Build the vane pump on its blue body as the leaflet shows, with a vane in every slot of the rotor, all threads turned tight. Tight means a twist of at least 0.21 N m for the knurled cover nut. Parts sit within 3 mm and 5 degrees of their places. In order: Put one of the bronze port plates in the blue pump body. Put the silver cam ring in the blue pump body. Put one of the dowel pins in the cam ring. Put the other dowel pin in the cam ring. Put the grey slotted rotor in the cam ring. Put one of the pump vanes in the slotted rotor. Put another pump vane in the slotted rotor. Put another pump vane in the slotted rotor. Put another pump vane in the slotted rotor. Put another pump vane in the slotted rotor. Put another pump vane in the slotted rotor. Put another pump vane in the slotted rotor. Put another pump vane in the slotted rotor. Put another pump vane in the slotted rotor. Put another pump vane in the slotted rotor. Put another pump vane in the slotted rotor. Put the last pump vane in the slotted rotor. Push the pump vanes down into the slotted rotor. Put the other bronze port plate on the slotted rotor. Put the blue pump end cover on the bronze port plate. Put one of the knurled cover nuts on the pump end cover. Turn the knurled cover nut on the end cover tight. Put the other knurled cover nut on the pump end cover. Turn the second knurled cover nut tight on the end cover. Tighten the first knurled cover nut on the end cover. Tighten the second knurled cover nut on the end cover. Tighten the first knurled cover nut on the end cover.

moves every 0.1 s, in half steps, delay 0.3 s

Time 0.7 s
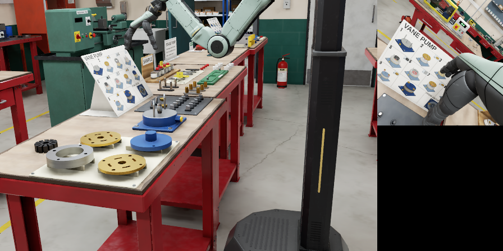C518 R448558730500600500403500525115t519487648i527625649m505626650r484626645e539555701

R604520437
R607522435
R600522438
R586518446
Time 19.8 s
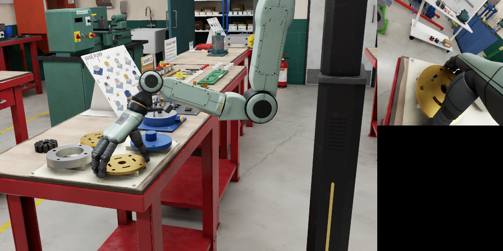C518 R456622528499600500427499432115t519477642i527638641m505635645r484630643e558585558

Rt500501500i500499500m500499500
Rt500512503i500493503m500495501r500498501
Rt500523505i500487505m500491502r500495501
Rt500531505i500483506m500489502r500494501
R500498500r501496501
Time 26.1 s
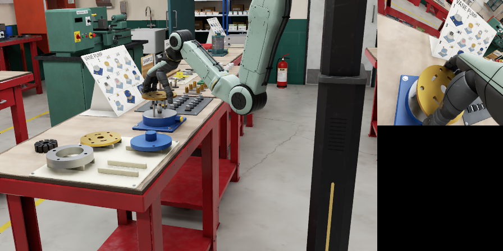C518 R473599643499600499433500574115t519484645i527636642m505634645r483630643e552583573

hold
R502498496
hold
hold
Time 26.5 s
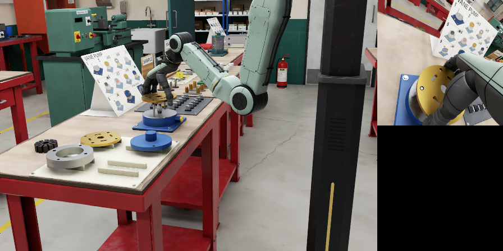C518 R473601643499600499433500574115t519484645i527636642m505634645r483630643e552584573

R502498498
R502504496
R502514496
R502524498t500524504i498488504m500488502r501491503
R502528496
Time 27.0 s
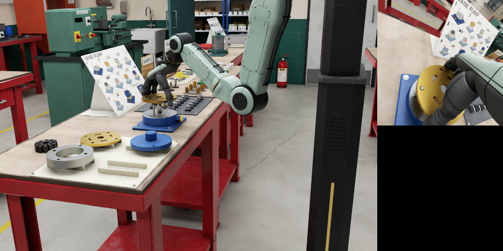C518 R473601643499600499433500574115t519484645i527636642m505634645r483630643e553584572

R502528496
R504528496r502494502
R504524496
R502520496
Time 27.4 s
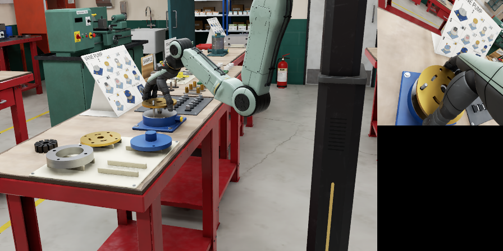C518 R473607643499600499432500574115t519484645i527636642m505634645r483630644e554584571

R502514496
R504508496
R504508496
hold
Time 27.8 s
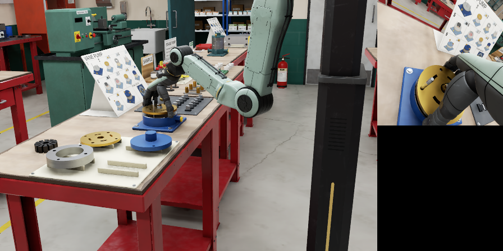C518 R473612643499600499432500574115t519485645i527636642m505634645r483630644e556584569

hold
hold
R502506496t499518503i499491503m501490502r501495501
Rt500506501i500497501m500496501r500498500
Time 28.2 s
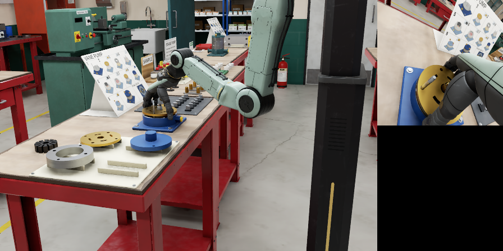C518 R473614643498600500433499574115t520485645i527636642m505635645r483630644e557585568

Rt500499500i500501500m499500500r500501500
Rm500500499
Rt500499499i500500499m500500499r501500500
Rt500500499i500500499m500500499r501500499
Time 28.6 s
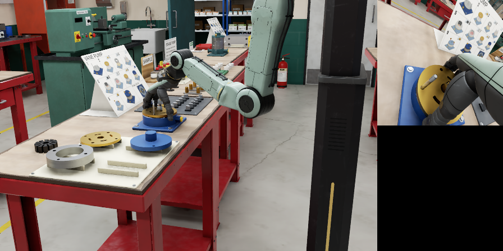C518 R473615643499600500433499574115t520485645i527637642m505636644r483631643e557585568

Rt498497498i500502497m500502498r500503498
R502500498t499491495i500507494m500506495r500508494
Rt501487494i500510492m501508492r501512490
Rt500490495i500507495m501506495r501508493
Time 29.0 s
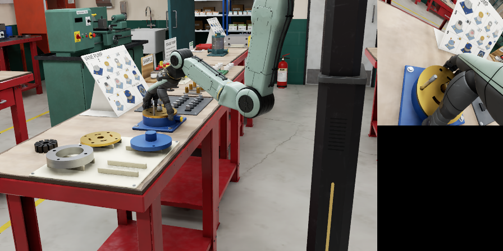C518 R473615643499600499433500574115t520482644i527639640m505638643r483633643e557585569

Rt500494497i500502500m500502499r500506495
Rt500497498i500498502
Rt500498499i500497503m500499501r500501499
R500494498
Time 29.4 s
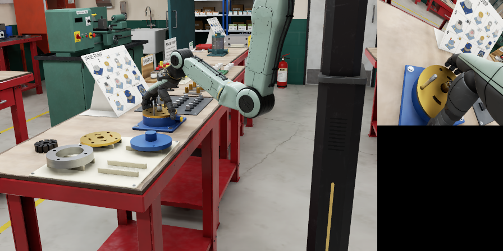C518 R473615643499600499433500574115t520470638i527648633m506646636r484644634e557585569

R500486498
R500468500
R500452500
R500442500
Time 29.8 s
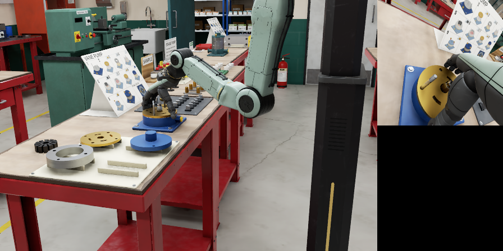C518 R473614643499600499433500574115t519467636i527645636m505645637r484645632e557585568

R500440500
R500452500
R500470500
R500486500
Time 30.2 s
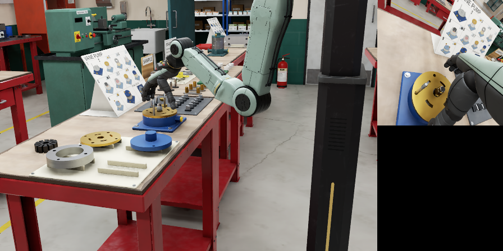C518 R473603643499600499433500574115t519467636i527645636m505645637r484645632e554584571

R500496500
hold
hold
hold
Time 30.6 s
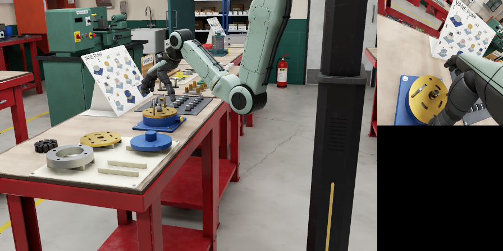C518 R473597643499600499433500574115t519467636i527645636m505645637r484645632e552583573

hold
R498502502
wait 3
Rt500501500i500499501
Rt500504503i500495505m500497502r500499501
Rt500510507i500488509m500491507r500494505
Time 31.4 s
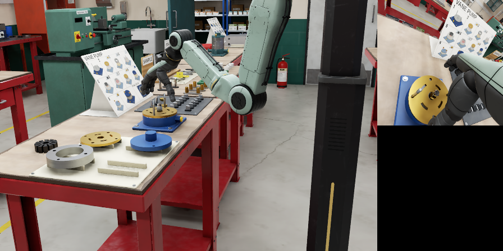C518 R473598643499600499433500574115t519467636i527645636m505645637r484645632e552583574

Rt500516509m500485510r500493506
Rt502515508i500483509m500485510r500489508
Rt504510505i500490505m500489506r500486509
Rt500505502r500490506
Rr500493503
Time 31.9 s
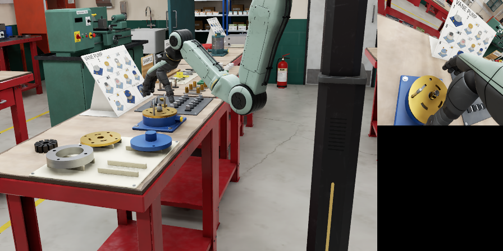C518 R473598643499600499433500574115t519477643i527635644m505637644r484641637e552583574

hold
R500496500t499508501i500497501m500496500r500495501
R500488500t500511501i500493501m500493500r500493501
R498480496t500512501i500491501m500490500r500490500
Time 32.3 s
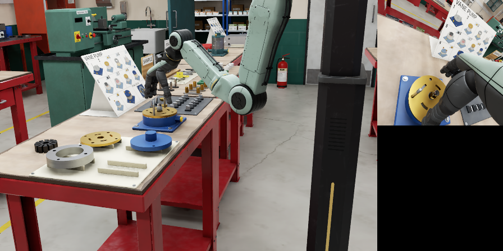C518 R473598643499600499433500574115t520487647i527625649m505626650r484628645e552583574

R493472489500498500500t500511500i500490500m500489500r500490500
R480470474500496500500t500511500i500491499m500489500r500490500
R463476457500492500500t500511500i500490500m500489501r500490500
R449488436500490498500t500511500i500490500m500490500r500489500
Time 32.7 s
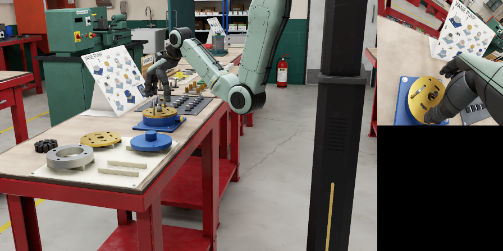C518 R473595643499600499433500574101t520498649i527617651m506619650r484619646e551583574

R437502418500488500500t500511500i500490500m500489500r500489500
R431512408500486500500t500510500i500489500m500489500r500489500
R430516406500484500500t500502500i500489500m500489500r500489500
R428516406498484500500t500501500i500495500m500495500r500495500
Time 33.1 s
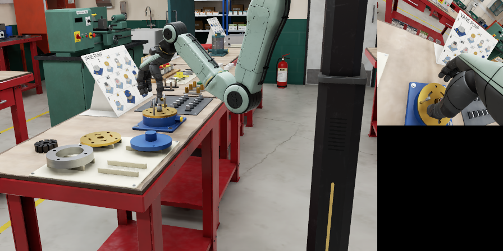C518 R465591633500600499429500570074t520512649i527605650m506605650r484606645e547582574

R427518408498484502500t500502500i500496500m500497500r500496500
R427518408500484502500
R428516406500486502500i500496500m500498500
R428516406498486500500t500509499i500494499m500496499
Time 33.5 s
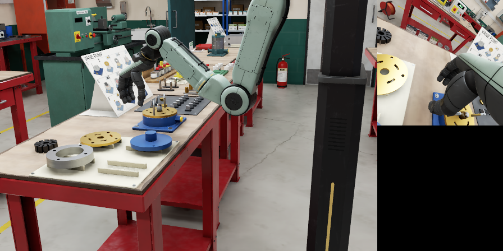C518 R450594613500600500421501562054t520519649i527592650m506592650r484593646e543582569

R427516408498484500500t500501500i500501500m499500500
R427516408500484502500
R428516406500484502500
R428516406500484502500
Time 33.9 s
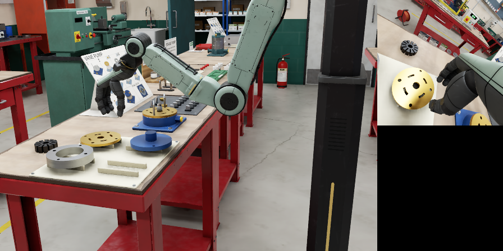C518 R434598592501600500415501553047t520523649i527588650m506590650r484591646e536580565

R427518408498486502500t500499500
R429518410498486502500
R429518412500486502500
R438518423500488502500
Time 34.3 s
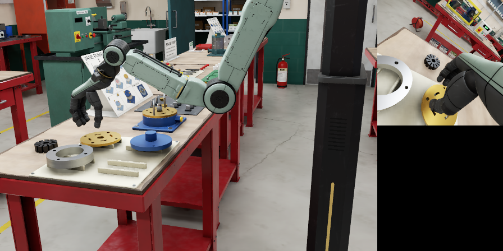C518 R418601570501600501409500542049t520522649i527591650m505591650r484591646e526577560

R451518438498490502500
R467516459498492502500
R482512480
R493508493
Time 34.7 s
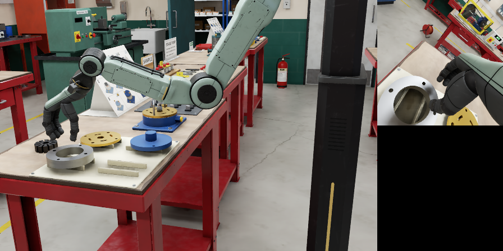C518 R405605553501600501406501533050t520522649i527591650m505591650r484591646e515571553

R498502500
hold
hold
hold
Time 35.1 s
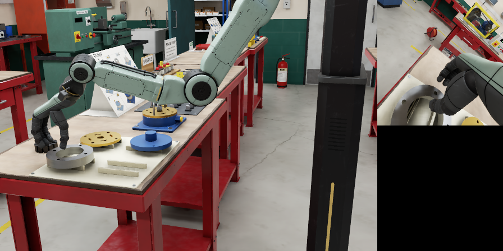C518 R399609545501600500404501529050t520522649i527591650m505591650r484591646e512569551

R500504502
R500510502
R500518500
R500526500
R500528500
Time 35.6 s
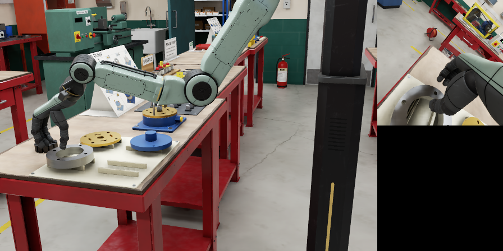C518 R399609545500600500404500529050t520522649i527591650m505591650r484591646e512569551

R500526500500500502500
R500520500
R502512500
R502506500
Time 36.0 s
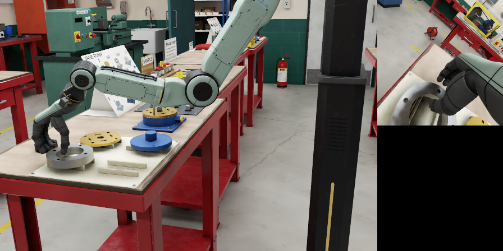C518 R398614545500600500404500529050t520522649i527591650m505591650r484591646e513569551

hold
hold
hold
Rt500504500i500496500m500496500r500496500
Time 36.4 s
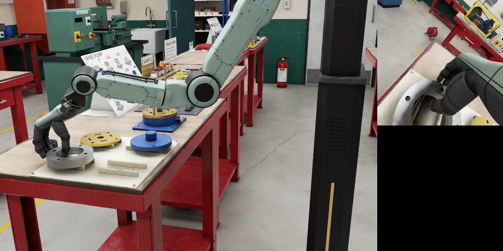C518 R399617545500600500404500529050t520522649i527591650m505591650r484591646e514570551

Rt500505500i500494500m500495500r500495500
Rt500505500i500494500m500495500r500495500
Rt500504500i500494500m500495500r500495500
Rt500504500i500494500m500495500r500495500
Rt500504500i500494500m500495500r500495500
